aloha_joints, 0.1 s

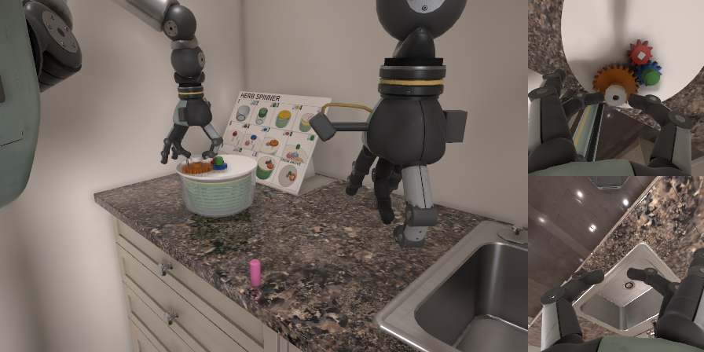R joints 120 -3 -119 75 -68 38 75, 564 41 200, -2 1 -100, -4 100 1, 30, tips 0 -25 129, 23 103 129, 0 22 131, -23 102 130. L joints 25 134 -52 130 -51 18 -90, 239 548 149, 0 1 -100, 96 -30 0, 32, tips 0 26 128, 23 -78 145, 0 -24 131, -23 -79 144. Torso joints 798. Base. Camera 436 -333 386, -3 95 -31, 100 3 -2
[0.445, 2.337, -0.903, 2.268, -0.897, 0.314, -1.563, 0.25, 0.000, 0.026, 0.128, 0.023, -0.078, 0.145, 0.000, -0.024, 0.131, -0.023, -0.079, 0.144, 2.092, -0.055, -2.077, 1.307, -1.182, 0.655, 1.316, 0.24, 0.000, -0.025, 0.129, 0.023, 0.103, 0.129, 0.000, 0.022, 0.131, -0.023, 0.102, 0.130, 0.798, 0.000, 0.000, 0.000]

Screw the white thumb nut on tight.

[0.486, 2.316, -0.910, 2.265, -0.936, 0.312, -1.104, 0.26, 0.000, 0.026, 0.129, 0.023, -0.092, 0.137, 0.000, -0.024, 0.130, -0.023, -0.095, 0.135, 2.092, -0.056, -2.077, 1.306, -1.182, 0.655, 1.317, 0.24, 0.000, -0.025, 0.129, 0.023, 0.103, 0.129, 0.000, 0.023, 0.131, -0.023, 0.103, 0.129, 0.798, 0.000, 0.000, 0.000]
